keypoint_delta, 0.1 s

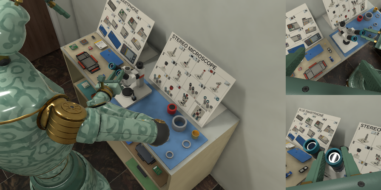R -112 889 802, 35 9 93, 88 -37 -29, 32. L -304 642 965, 61 79 4, -12 14 -98, 110. Base. Camera 1139, 0 80 61, 100 0 0

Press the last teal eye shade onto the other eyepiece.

R504505503508497497490504502 L500500500 B500500500
